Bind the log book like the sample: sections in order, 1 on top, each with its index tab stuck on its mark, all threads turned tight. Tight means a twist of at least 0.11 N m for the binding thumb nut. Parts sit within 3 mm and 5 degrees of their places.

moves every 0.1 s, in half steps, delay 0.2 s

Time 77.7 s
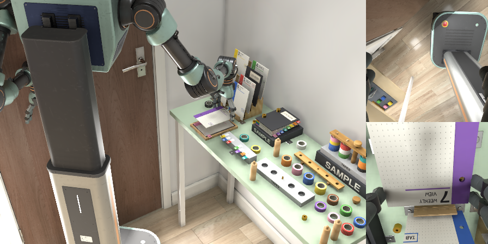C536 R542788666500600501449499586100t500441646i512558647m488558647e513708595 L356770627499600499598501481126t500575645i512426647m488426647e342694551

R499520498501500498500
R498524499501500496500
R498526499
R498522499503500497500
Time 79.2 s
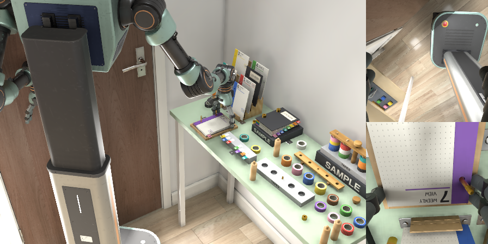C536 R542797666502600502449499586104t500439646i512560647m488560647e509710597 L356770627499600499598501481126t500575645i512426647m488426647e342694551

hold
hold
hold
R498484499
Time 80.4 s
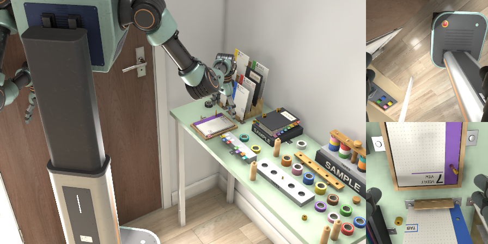C536 R542784666502600502449499586114t500434646i512565647m488565647e514708592 L356770626499600499598501481126t500575645i512426647m488426647e342694551

hold
R500498494t500509500i500493500m500493500
R501498490500502500500t500512500i500489500m500489500
R502500484
R501500480501504498500t500507499i500490499m500490499
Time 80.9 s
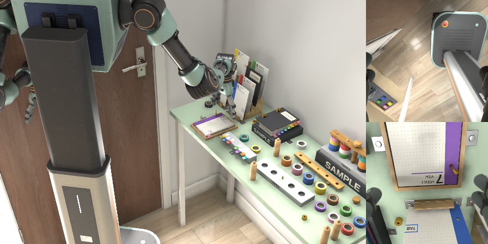C536 R542784665502600502449499586112t500435646i512564647m488564647e514708592 L356770627499600499598501481126t500575645i512426647m488426647e342694551

R503500472501504498500t500504500i500489500m500489500
R505498468501506498500t500504500i500489498m500489498
R505500460502506501500t500506500i500488493m500488493
R504500455502506501500t500508500i500488488m500488488
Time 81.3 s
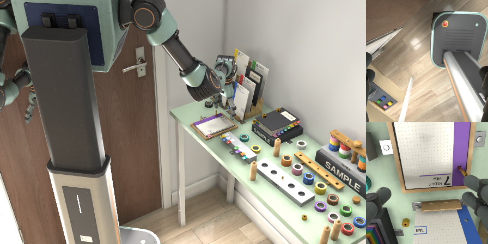C536 R542785662503600502451500587089t500446646i512552647m488552647e515707587 L356770627499600499598501481126t500575645i512426647m488426647e342694551

R506500456501508498500t500508497i500488486m500488486
R506500456501508498500t500508494i500489490m500489490
R506502454501508498500t500508490i500489494m500490494
R506502454502508499500t500510487i500490498m500490498
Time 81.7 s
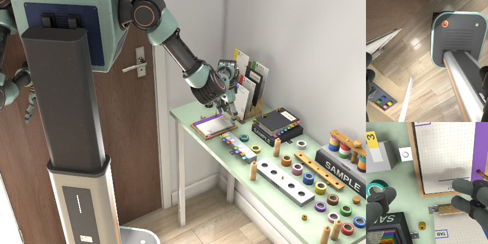C536 R544785653504600503456499590063t500454645i512535636m488535636e519704579 L356770626499600499598501481126t500575645i512426647m488426647e342694551

R506500454502508501500t500511489i500487499m500487499
R506500456500506500500t500509493i500489500m500489500
R506500454501506498500t500507497i500495500m500495500
R506500454501508498500t500506499i500496500m500496500
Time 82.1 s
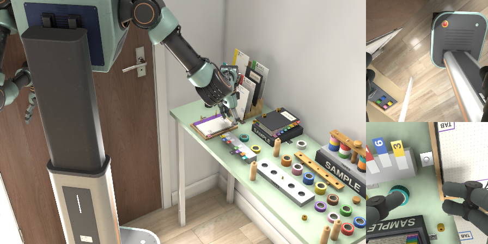C536 R545786643505600504461498592039t500466632i512522631m488523631e523698570 L356770626499600499598501481126t500575645i512426647m488426647e342694551

R506500454501508498500t500505500
R506502456502508499500t500508500
R506502454502508499500
R506500454500506500500t500506500
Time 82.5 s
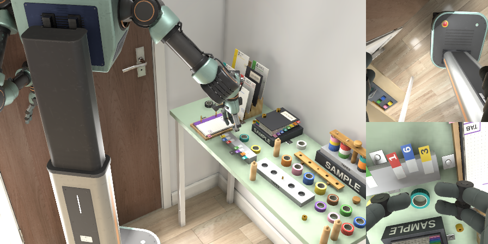C536 R547786634506600504466498594024t500474629i512516631m488516631e527691563 L356770626499600499598501481126t500575645i512426647m488426647e342694551

R506500456500506500500t500505500
R506500456501508498500t500499500
R506500456502508499500t500501499i500498499m500498499
R506500456502508499500t500502500i500500501m500500501
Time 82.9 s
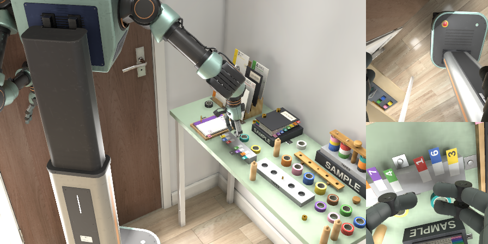C536 R549787624507600504471498596016t500481629i512515631m488515630e531683557 L356770626499600499598501481126t500575645i512426647m488426647e342694551

R506500454500508500500t500503499i500499499m500499499
R505502458500506500500t500505499i500498499m500497499
R506504462501506498500t500501500i500501500m500501500
R505506466501506498500t500500501m500501501
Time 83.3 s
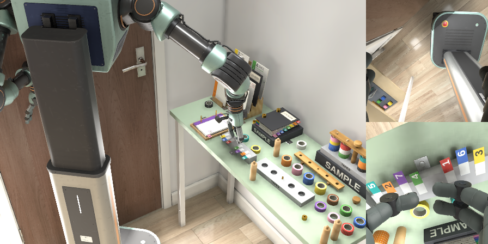C536 R550787614508600505477497597014t500483629i512514631m488514631e535674554 L356770626499600499598501481126t500575645i512426647m488426647e342694551

R503512474m500502501
R502518486500502500500
R500520494
R498518499
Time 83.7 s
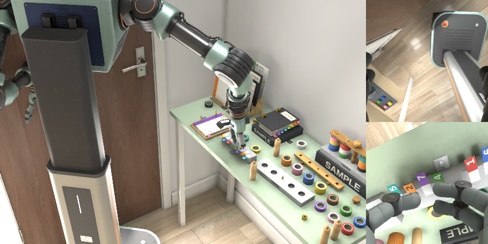C536 R552789607509599505480497598013t500484629i512515630m488514631e536671553 L356770626499600499598501481126t500575645i512426647m488426647e342694551

R498514501
R498508501
hold
hold
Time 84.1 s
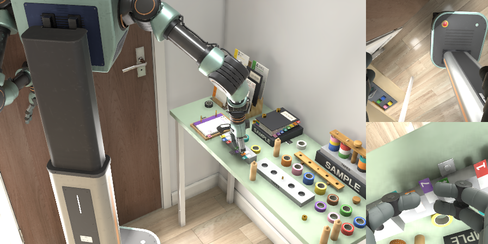C536 R552793606509599505481497598014t500484630i512515631m488515631e532677551 L356770626499600499598501481126t500575645i512426647m488426647e342694551

R498498501
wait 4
R498498501
hold
hold
hold
R499506502
R500514500
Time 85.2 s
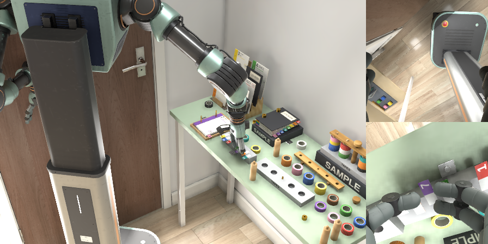C536 R552794606509599505481497598014t500484630i512515631m488515631e531678551 L356770626499600499598501481126t500575645i512426647m488426647e342694551

R500518500501500498500
R498516499
hold
hold
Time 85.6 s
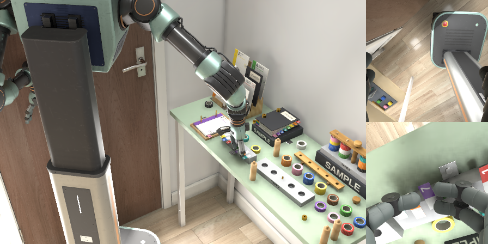C536 R552796606509599505481497598014t500484630i512515631m488515631e529681551 L356770626499600499598501481126t500575645i512426647m488426647e342694551

hold
hold
hold
Rm500502502
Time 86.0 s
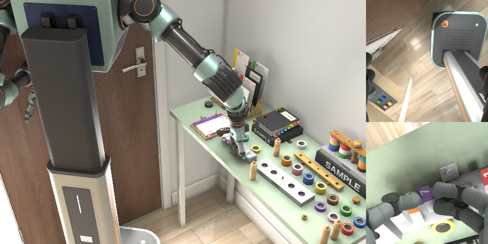C536 R552797606510599506481496598013t500484630i512515630m488514630e528682551 L356770626499600499598501481126t500575645i512426647m488426647e342694551

Rt500506500i500495500m500497501
Rm500496501
Ri500495500
Rt500498500i500495500m500496501
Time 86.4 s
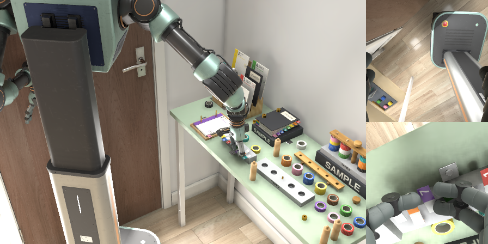C536 R552797606510599506481496598012t500485630i512514631m488514630e528682551 L356770626499600499598501481126t500575645i512426647m488426647e342694551

Ri500499500m500496501
Ri500501500m500496501
Ri500501500m500496501
Rt500502499i500499499m500501500
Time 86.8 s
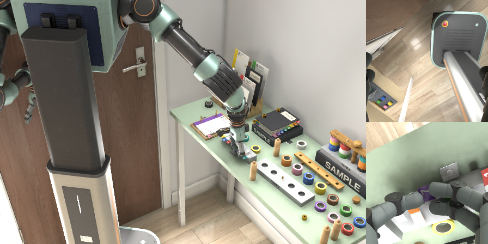C536 R552797606510599506481496598006t500486630i512510631m488509630e528682551 L356770626499600499598501481126t500575645i512426647m488426647e342694551

Rt500504498i500496499m500501500
Rm500501500
R500496500
R500488500i500497499m500499500
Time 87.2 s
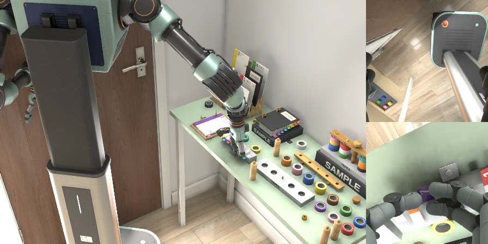C536 R552797606510599505481496598005t500486629i512510630m488507629e528682551 L356770626499600499598501481126t500575645i512426647m488426647e342694551

R496480505500494500500t500503499i500497499
R485478517500482500500
R477480531500466500500m500499500
R471488540500452500500i500497499
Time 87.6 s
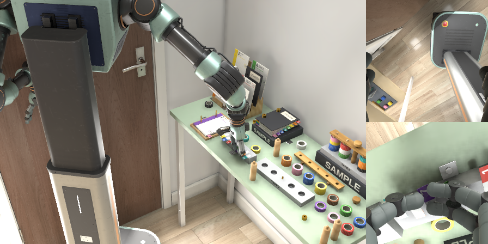C536 R552796606510599505480497598002t500488628i512508630m488506629e529680551 L356770626499600499598501481126t500575645i512426647m488426647e342694551

R467496547500444500500
R465498553500442500500
R466498551500442500500t500502500m500500501
R466498551500440500500
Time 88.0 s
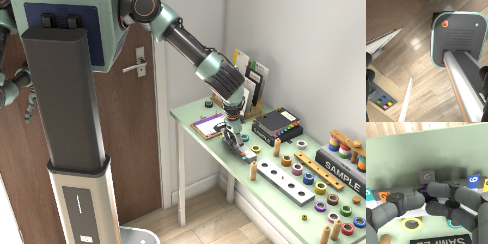C536 R546793614507599508449496586001t500489629i512508631m488505629e529682552 L356770626499600499598501481126t500575645i512426647m488426647e342694551

R466498549500442500500
R466498551500442500500
R464498550500442500500
R466498549498442499500
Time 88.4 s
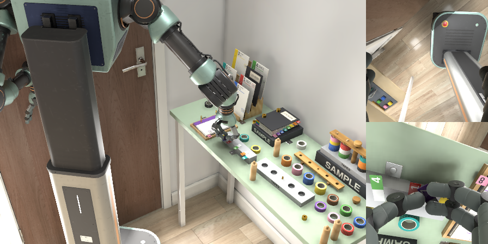C536 R539793625503599511418496557001t500489629i512508631m488505630e524690555 L356770626499600499598501481126t500575645i512426647m488426647e342694551

R466498551498442499500
R467498547500444500500
R473506538500454500500
R485522523500472500500
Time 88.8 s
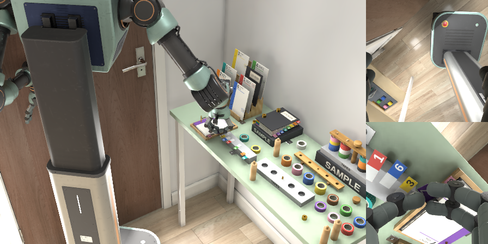C536 R532793636498599510402497518001t500489630i512508631m488505630e518699561 L356770626499600499598501481126t500575645i512426647m488426647e342694551

R493530511500488500500
R497520503
hold
hold
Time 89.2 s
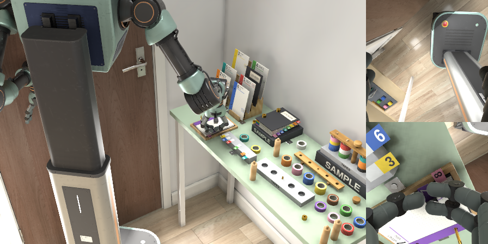C536 R528797641496599509400496495001t500489630i512508631m488505630e512705566 L356770626499600499598501481126t500575645i512426647m488426647e342694551

hold
hold
R498504499499494498500
R498508499499490498500
R498510499498490499500
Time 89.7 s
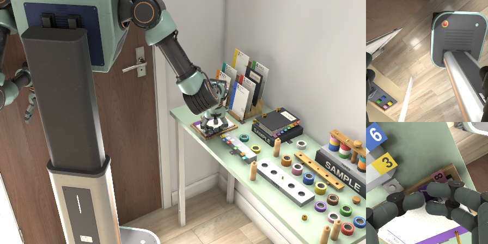C536 R528798641496599510400496495001t500489630i512508631m488505630e512705567 L356770626499600499598501481126t500575645i512426647m488426647e342694551

R498510499498494499500
R498510499
R498508499
Rm500499500
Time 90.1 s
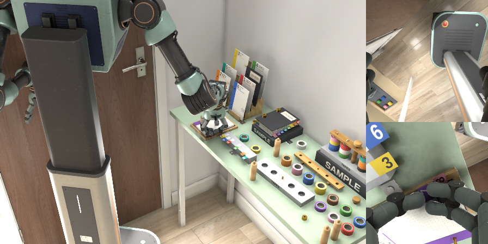C536 R528800641496600508401497489001t500489630i512508631m488505630e510707568 L356770626499600499598501481126t500575645i512426647m488426647e342694551

Rt500503498i500496498
R500504500m500499500
Rt500504498m500499500
hold
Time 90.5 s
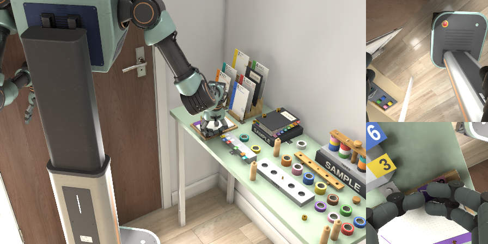C536 R528801641497600508401498489000t500489630i512508631m488504629e510707568 L356770626499600499598501481126t500575645i512426647m488426647e342694551

Rt500499499i500501499m500505501
Rt500491500i500510500m500512502
Rt500486501i500515500m500518502
Rt500485502i500516501m500517502
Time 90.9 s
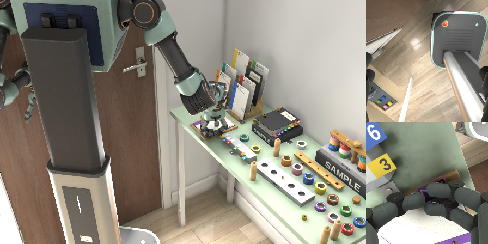C536 R528801641497600508401498489000t500489629i512508631m488504629e510707569 L356770626499600499598501481126t500575645i512426647m488426647e342694551

Rt500491501i500512501m500518503
Ri500509500m500517502
Ri500507501m500515503
Rt500500499m500512502
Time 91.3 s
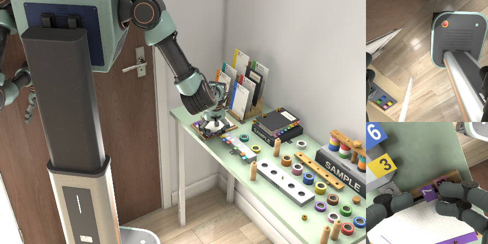C536 R528801641497600508401497489028t500475630i512522630m488519628e510707569 L356770626499600499598501481126t500575645i512426647m488426647e342694551

Ri500504501m500508503
R498500499
R496488499m500504503
R496476499i500502501m500503503
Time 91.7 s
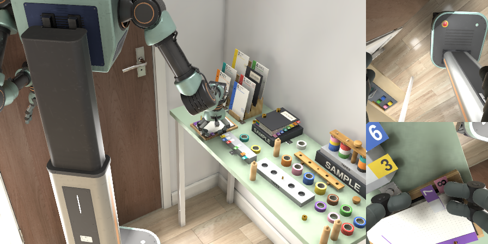C536 R528801641497600508401497489037t500474629i512526630m488529629e510707569 L356770626499600499598501481126t500575645i512426647m488426647e342694551

R498470501i500499500m500497501
R498470499i500497500m500493499
R500480500m500493499
R500492500i500497500m500495499
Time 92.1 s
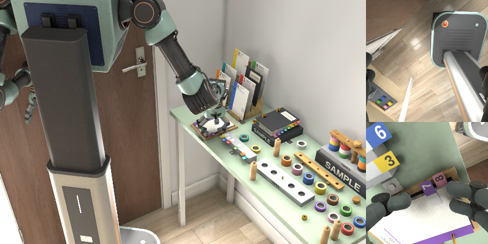C536 R528797641497600508401497489039t500474629i512529631m488533632e512706567 L356770626499600499598501481126t500575645i512426647m488426647e342694551

hold
Ri500499500
Rt500494501i500505500m500505500
R501492504505504497500t500490505i500514509m500513509
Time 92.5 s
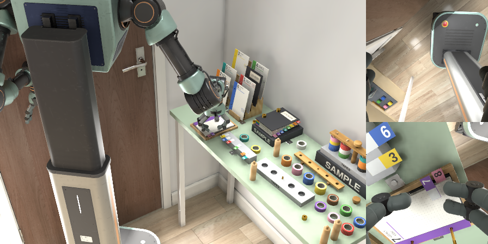C536 R528795641497600508401498489034t500474629i512525631m488526631e513704566 L356770626499600499598501481126t500575645i512426647m488426647e342694551

R504484509512510493500t500484513i500520515m500520515
R509476513520516489500t500475515i500524514m500524514
R511468520527520485500t500473511i500527508m500527508
R513464522531522484500t500476505i500519503m500518503
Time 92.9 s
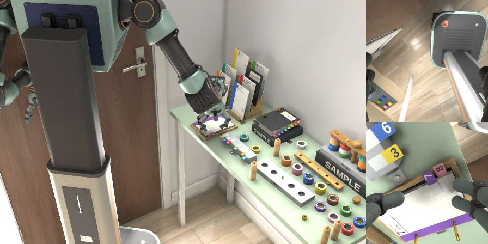C536 R529793643501599514400501494062t500462638i512541642m488541642e514703564 L356770626499600499598501481126t500575645i512426647m488426647e342694551

R512464524533524484500t500485501i500515501m500514501
R512464524533526484500t500491500m500507500
R510462525534526482500i500504500
R510462525534524482500
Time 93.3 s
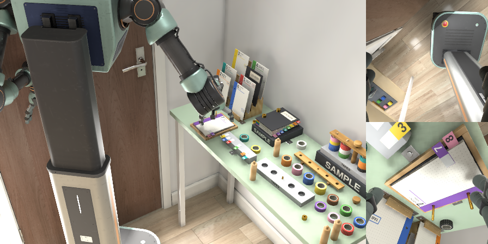C536 R532785648516593534402512513113t500435646i512565647m488564647e515699557 L356770626499600499598501481126t500575645i512426647m488426647e342694551

R512464526533524484500
R512464526533524484500
R512466526534526482500
R512464526534526482500
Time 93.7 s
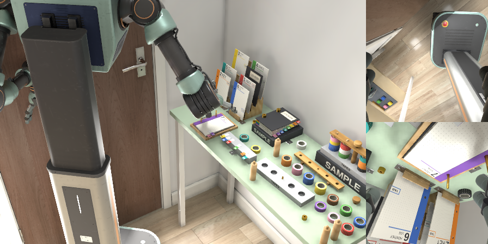C536 R535777654534579551407518533118t500432646i512567647m488567647e512699552 L356770626499600499598501481126t500575645i512426647m488426647e342694551

R512464526534524482500
R512464526534524482500
R514466526534526482500
R515466529534526482500
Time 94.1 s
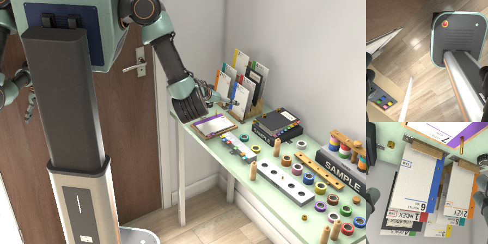C536 R538771659550563559416518552118t500432646i512567647m488567647e503703551 L356770626499600499598501481126t500575645i512426647m488426647e342694551

R513466528532524482500
R513464528532524482500
R513466528531524484500
R521474530531524484500
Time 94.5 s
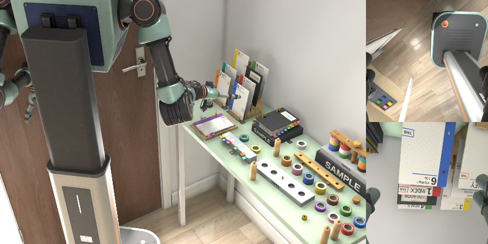C536 R542762665570538561431512572118t500432646i512567647m488567647e491710556 L356770626499600499598501481126t500575645i512426647m488426647e342694551

R528488535529522485500
R540514538522516489500
R550538538512508493500
R551548533
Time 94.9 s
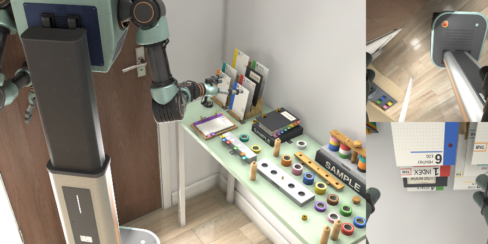C536 R547758672583517554445502584118t500432646i512567647m488567647e485716567 L356770626499600499598501481126t500575645i512426647m488426647e342694551

R547546527
R531534517
R518522509
R507510504
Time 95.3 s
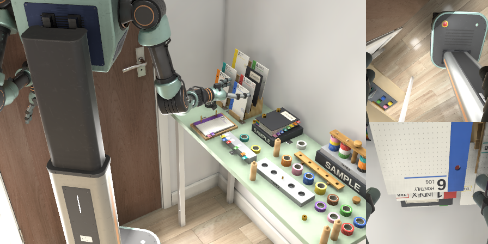C536 R557767679584513553447500585118t500432646i512567647m488567647e488718582 L356770627499600499598501481126t500575645i512426647m488426647e342694551

hold
hold
hold
R501500498
Rt500505500i500497500m500497500
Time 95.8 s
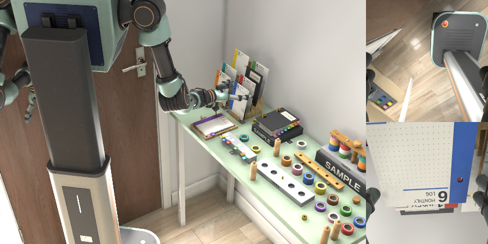C536 R559769680584514553447500585118t500432646i512567647m488567647e489718586 L356770626499600499598501481126t500575645i512426647m488426647e342694551

R501498498t500513500i500489500m500489500
R501498496502502501500
Rt500507500i500494500m500494500
Rt500499501i500501501m500501501
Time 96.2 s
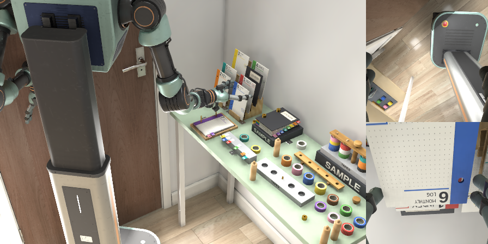C536 R559770679584514553447500585104t500439646i512561647m488561647e489718586 L356770627499600499598501481126t500575645i512426647m488426647e342694551

R498498499t500505502i500497501m500496501
Rt500511502i500492502m500492502
hold
Rt500513501i500489501m500489501
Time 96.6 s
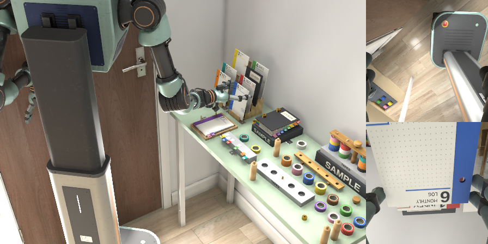C536 R559770679584514552448499585102t500440647i512560647m488560647e489718586 L356770627499600499598501481126t500575645i512426647m488426647e342694551

Rt500512500
R500494500
R500476500
R501456498498500501500t500513501
R496444493492500512500
R488440491488500522500
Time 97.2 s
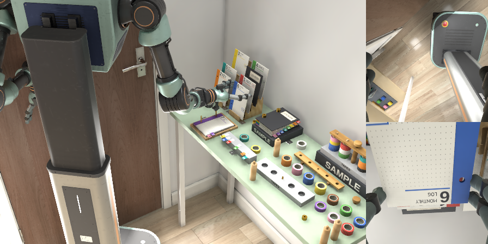C536 R559768679584514552448499585100t500441646i512558648m488558648e490718584 L356770627499600499598501481126t500575645i512426647m488426647e342694551

R478448488482500528500
R473464484478500534500
R471482484477500539500
R473504484474500543500
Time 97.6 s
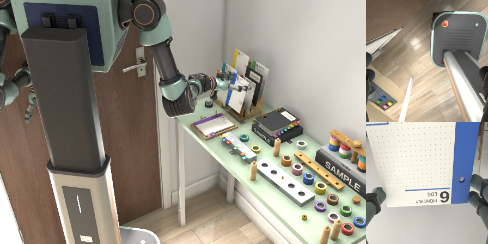C536 R557757677582529550448500585100t500441646i512558648m488558648e494715574 L356770626499600499598501481126t500575645i512426647m488426647e342694551

R478520484473500545500
R479530484473500545500
R481536485473500545500
R481540485473500547500
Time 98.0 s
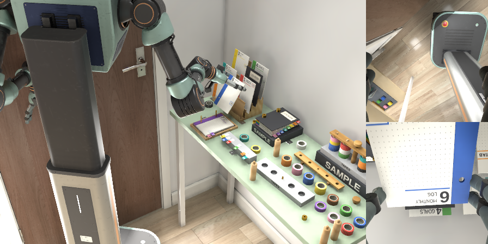C536 R552757674570556543448500585100t500441646i512558648m488558648e502712571 L356770626499600499598501481126t500575645i512426647m488426647e342694551

R481540485475500547500
R481540485475500545500
R484540483473500545500
R483540485473500545500
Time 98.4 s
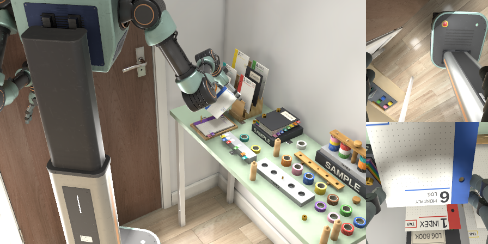C536 R547766670544585528448499585100t500441646i512558648m488558648e512708575 L356770626499600499598501481126t500575645i512426647m488426647e342694551

R483540485474500543500
R483548487476500541500
R484550489483500533500
R489550493491500518500
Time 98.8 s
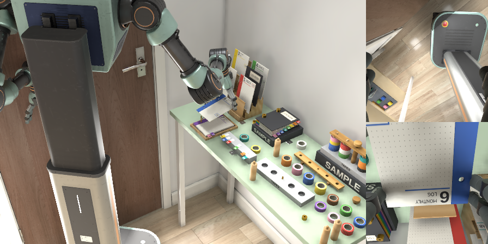C536 R543776666514599510448499586100t500441646i512558648m488558648e516706584 L356770626499600499598501481126t500575645i512426647m488426647e342694551

R495538496
R497520497
hold
hold
